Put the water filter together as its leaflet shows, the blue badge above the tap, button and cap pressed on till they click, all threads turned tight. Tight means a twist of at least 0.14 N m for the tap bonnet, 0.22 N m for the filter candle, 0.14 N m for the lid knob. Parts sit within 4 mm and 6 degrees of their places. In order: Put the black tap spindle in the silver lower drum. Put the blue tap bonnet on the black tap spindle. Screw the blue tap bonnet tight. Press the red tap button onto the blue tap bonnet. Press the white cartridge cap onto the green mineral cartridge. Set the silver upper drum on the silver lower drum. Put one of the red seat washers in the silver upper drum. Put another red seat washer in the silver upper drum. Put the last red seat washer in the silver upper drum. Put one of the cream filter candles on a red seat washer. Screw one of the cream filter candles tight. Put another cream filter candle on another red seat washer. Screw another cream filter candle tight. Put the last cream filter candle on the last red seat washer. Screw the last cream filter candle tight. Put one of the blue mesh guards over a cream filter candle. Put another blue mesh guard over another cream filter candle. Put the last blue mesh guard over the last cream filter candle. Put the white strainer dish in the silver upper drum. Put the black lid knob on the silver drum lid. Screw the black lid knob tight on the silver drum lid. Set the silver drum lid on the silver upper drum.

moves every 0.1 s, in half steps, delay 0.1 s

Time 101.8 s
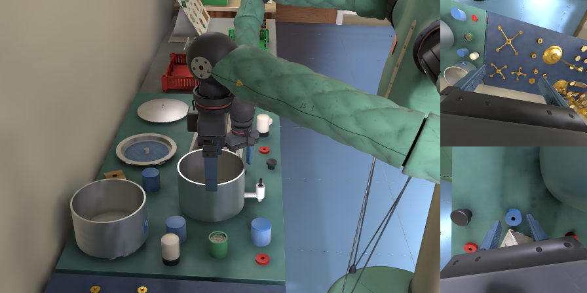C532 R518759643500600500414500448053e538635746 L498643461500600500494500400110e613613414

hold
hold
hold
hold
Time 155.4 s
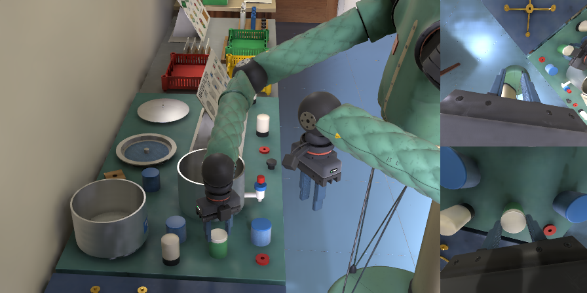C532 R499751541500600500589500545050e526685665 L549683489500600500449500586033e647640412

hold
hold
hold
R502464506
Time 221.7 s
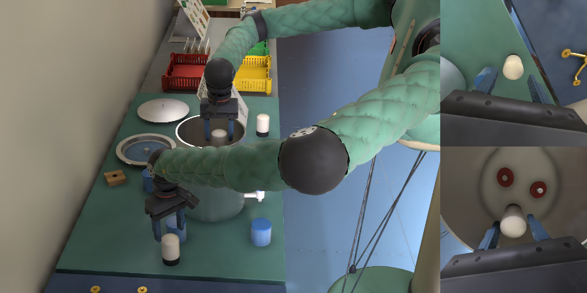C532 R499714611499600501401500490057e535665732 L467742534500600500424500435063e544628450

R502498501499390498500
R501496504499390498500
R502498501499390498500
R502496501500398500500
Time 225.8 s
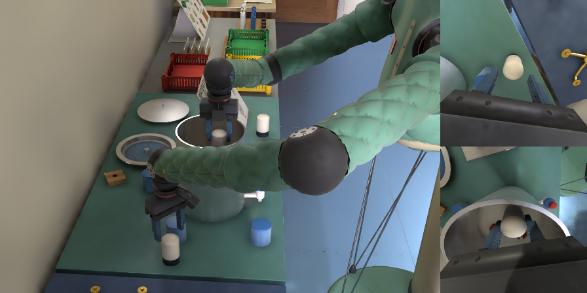C532 R500715611500600500600500492046e549702719 L467742534500600501424500435063e544629450

hold
hold
hold
R502498501500492500500
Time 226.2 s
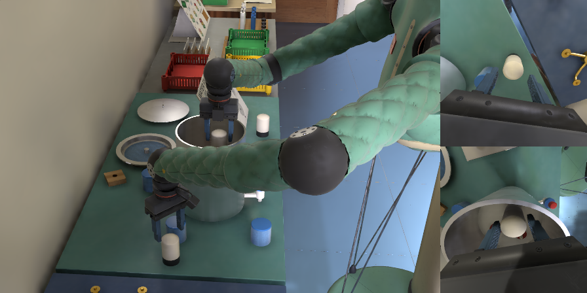C532 R500715611500600500600500491056e549702719 L467742534500600501424500435063e544629450

R502498501500454500500
R501498504500412500500
R501496504500394500500
R502496501499390498500
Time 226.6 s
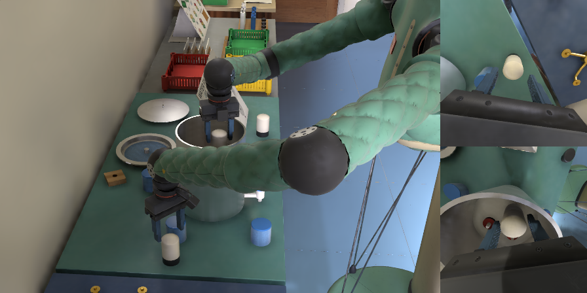C532 R500715611500600501594500534056e547697721 L467742534500600501424500435063e544629450

R502496501499390498500
R502496501498388499500
R501496502498388499500
R502496501500390500500
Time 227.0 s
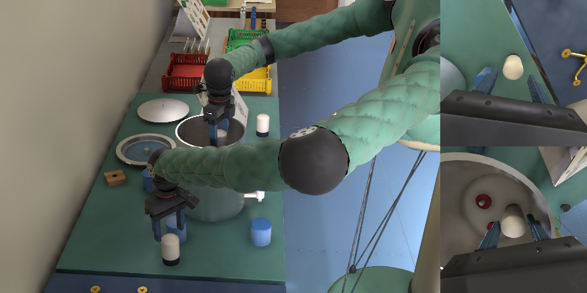C532 R500715611500600501548499588056e542687726 L467742534500600501424500435063e544629450

R502496501500390500500
R502496501499390498500
R503496503499392498500
R503498503498388499500
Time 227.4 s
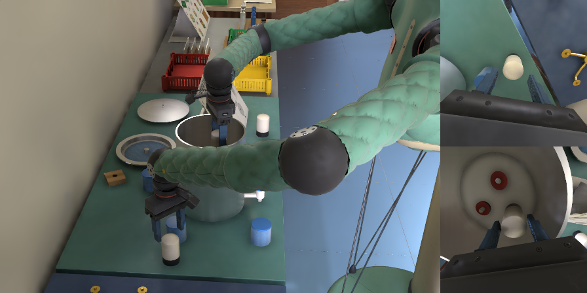C532 R500715611500600501459499591056e539677729 L467742534500600501424500435063e544629450

R501498502498388501500
R502496501500390500500
R502496501499392498500
R502496501499388498500
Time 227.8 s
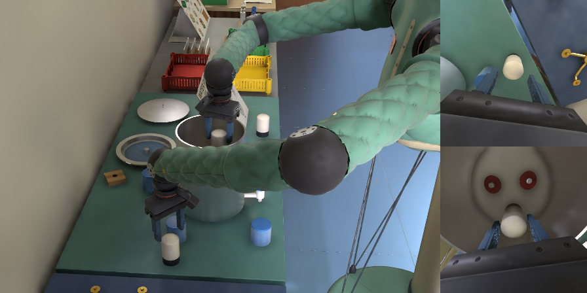C532 R500715611500600501405500530056e536669731 L467742534500600500424500435063e544629450

R502498501500392500500
R501496502500390500500
R502496501499388498500
R502496501499390498500
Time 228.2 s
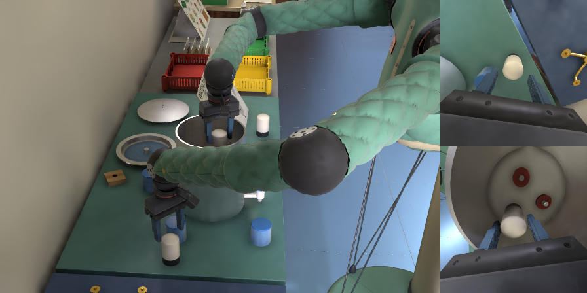C532 R499715611500600501413500451056e534662732 L467742534500600501424500435063e544629450

R502498501499388498500
R502496501500396500500
R502496501500436500500
hold
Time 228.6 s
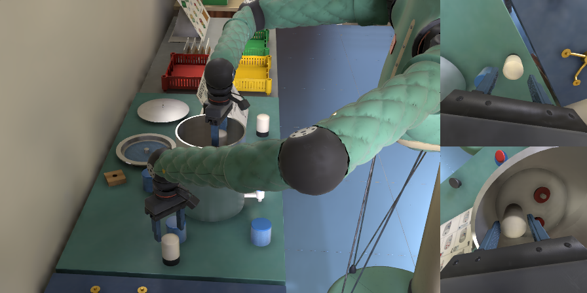C532 R500715611499600501471501404056e533655732 L467742534500600501424500435063e544629450

hold
R503498503500500500480
hold
R502498501
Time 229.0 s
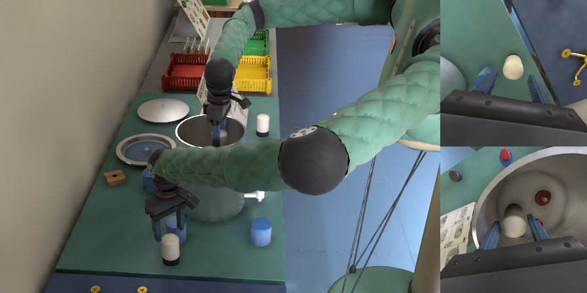C532 R500715611500600501475501403048e532655732 L467742534500600501424500435063e544629450

hold
R502498501498508501500
R502498501498544501500
R502500501500584500500
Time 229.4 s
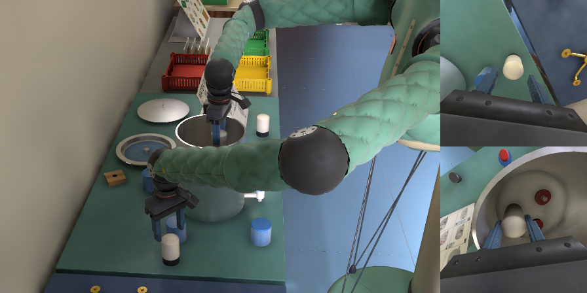C532 R500715611500600501473501404046e533655733 L467742534500600501424500435063e544629450

R502500501500602500500
R502500501501608502500
R502500501501606502500
R502500501501606502500
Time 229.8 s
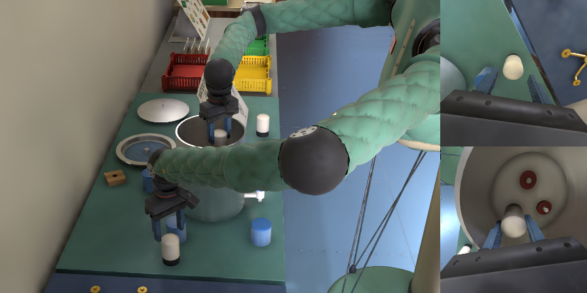C532 R500715611500600501413501451046e534660732 L467742534500600501424500435063e544629450

R502500501501608502500
R502500501501608502500
R502500501501606502500
R502500501501606502500
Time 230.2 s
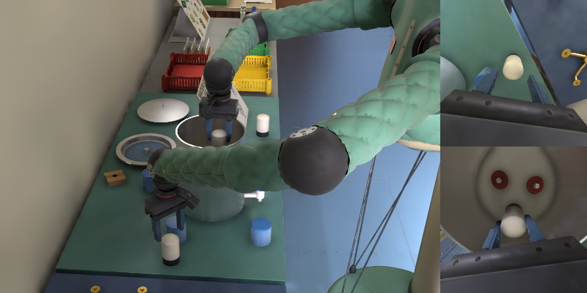C532 R500715611501600501404501528046e536667731 L467742534500600501424500435063e544629450

R502502499501606504500
R502502499501608504500
R502504499501608504500
R502506501501608502500
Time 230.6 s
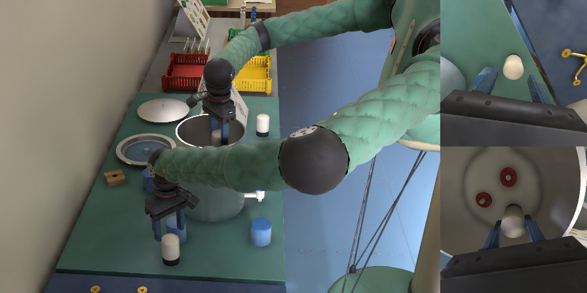C532 R500715611501600500452500588046e538675730 L467742534500600501424500435063e544629450

R502506501501608502500
R502508501502608501500
R502510499502606501500
R502510499502606501500
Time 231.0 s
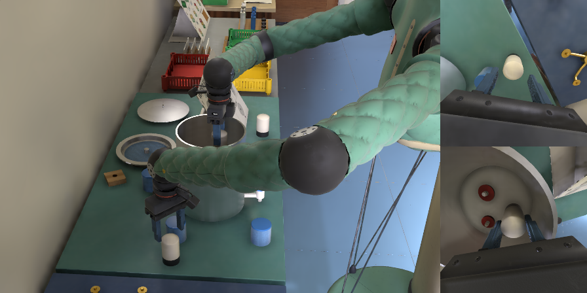C532 R500715611501600500521500598046e541683728 L467742534500600501424500435063e544629450

R502512499502608501500e519556473
R502512499502604501500e517550474
R502510499502588501500e500506494
R502512499500570500500e485464511
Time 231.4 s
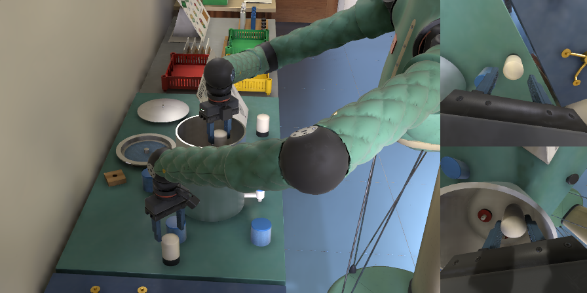C532 R500715611500600500588500548046e545693724 L467742534500600500424500435063e544629450

R502512499500548500500e486470510
R502512501500532500500
R502510501500518500500
hold
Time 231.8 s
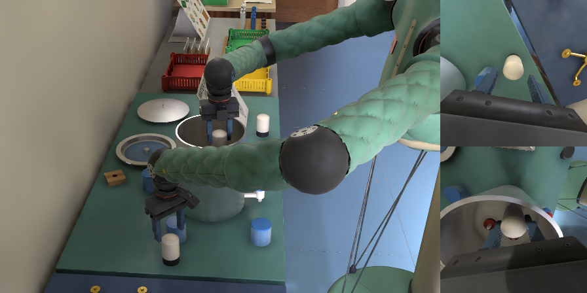C532 R500715611500600500598500520046e543687726 L467742534500600500424500435063e544629450

hold
R502510499500510500500
R502510499500518500500
R502510499500514500500
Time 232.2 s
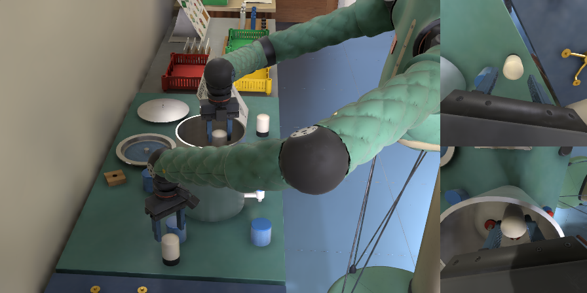C532 R500715611500600500599500514046e543688726 L467742534500600500424500435063e544629450

hold
hold
hold
L502502501
L502506501
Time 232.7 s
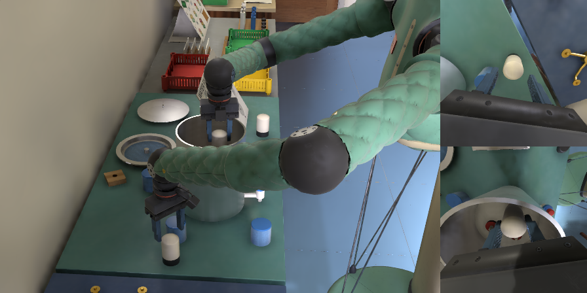C532 R500715611500600500599500510046e543689726 L467742534500600501424500435063e544629450

L502508501
L502508501498500501500
L502508501
L502508501
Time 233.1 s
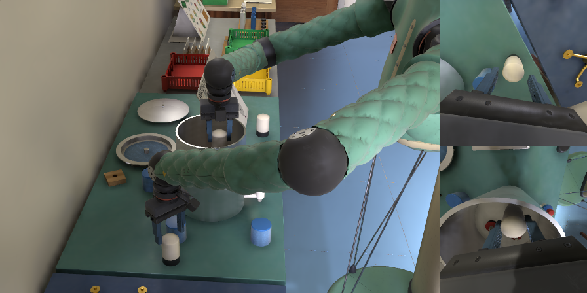C532 R500715611500600500599500510046e543689726 L467744534500600500424500435063e543630451

L502508501
L502506501
L502502501
hold
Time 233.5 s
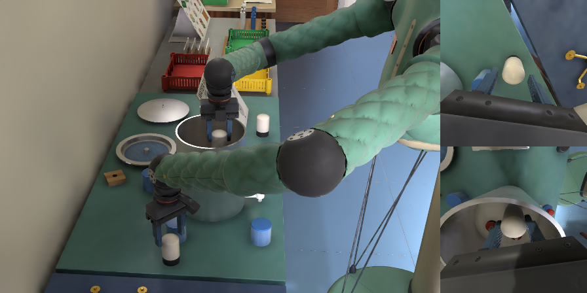C532 R500715611500600500600500510046e543689726 L467747534500600500424500435063e543631451

hold
R502504499 L502510501
R502498501500502500511 L502522501
L502524501
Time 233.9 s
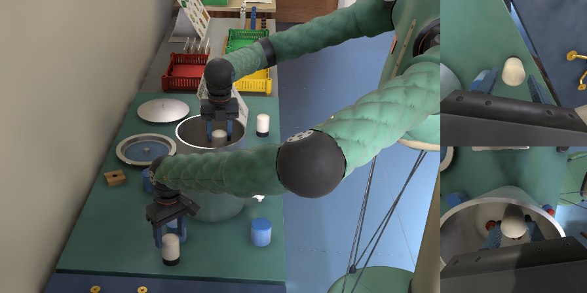C532 R500715611500600500600500510046e543689726 L467748534500600500424500435063e542632452

L501514502
R502496501 L502504501
hold
L502498501500502500500
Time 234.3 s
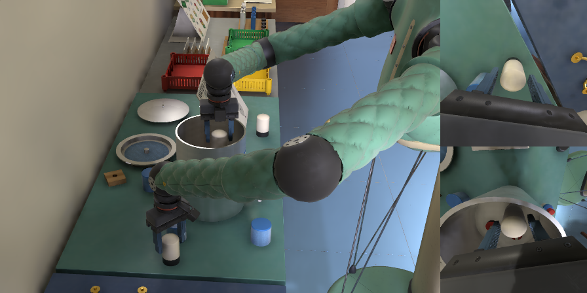C532 R500715611500600500600500509057e543689726 L467752534500600500424500434063e542634452

L501498502500502500460
L501498502500500500460
L502496501500500500460
L502498501500500500490
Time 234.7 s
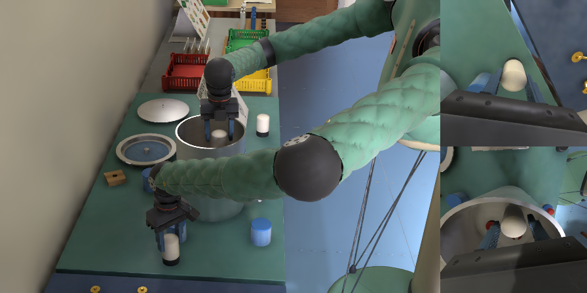C532 R500715611500600500600500509057e543689726 L467752534500600500424500435047e542634452

L502498501500500500490
L503498503500500500490
hold
hold
hold
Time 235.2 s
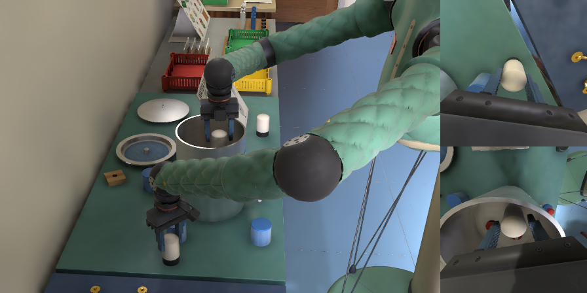C532 R500715611500600500600500509057e543689726 L467752534500600500424500435047e542634452

hold
R502462501e476456503 L503464503500498500500e495486504
R504426505e466428510 L506428507500492500500e501470498
R510402526501496502500 L512396519500478500500e503462495
R521402550500490500500e495442539 L521384533500464500500e501462498
